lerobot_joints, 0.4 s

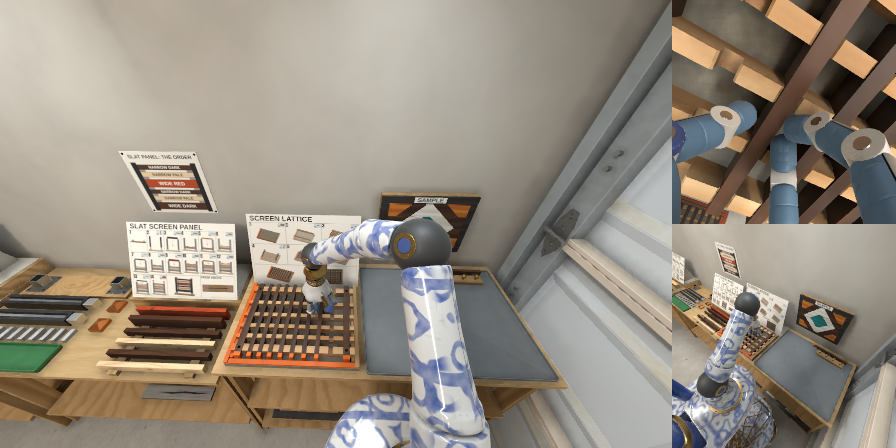R joints 0 44 40 100 -35 50 -35, 473 234 51, -2 0 -100, -2 100 0, 14, tips 0 -29 147, 7 4 146, -8 4 147. Torso joints 509. Base. Camera 27 155 748, 80 3 -60, 4 -100 0
{"j1.pos": 0.0, "j2.pos": 44.1, "j3.pos": 40.2, "j4.pos": 100.4, "j5.pos": -35.2, "j6.pos": 49.6, "j7.pos": -34.9, "grip.pos": 10, "thumb_x.pos": 0.0, "thumb_y.pos": -28.6, "thumb_z.pos": 146.5, "index_x.pos": 7.4, "index_y.pos": 4.1, "index_z.pos": 146.4, "middle_x.pos": -7.6, "middle_y.pos": 3.9, "middle_z.pos": 146.7, "t1.pos": 508.7, "forward.pos": 0.0, "left.pos": 0.0, "turn_left.pos": 0.0}

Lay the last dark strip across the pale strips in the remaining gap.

{"j1.pos": 0.6, "j2.pos": 42.7, "j3.pos": 41.2, "j4.pos": 100.1, "j5.pos": -34.0, "j6.pos": 51.2, "j7.pos": -35.6, "grip.pos": 10, "thumb_x.pos": 0.0, "thumb_y.pos": -28.7, "thumb_z.pos": 145.9, "index_x.pos": 7.0, "index_y.pos": 4.1, "index_z.pos": 146.0, "middle_x.pos": -7.1, "middle_y.pos": 3.9, "middle_z.pos": 146.3, "t1.pos": 508.8, "forward.pos": 0.0, "left.pos": -0.1, "turn_left.pos": 0.0}
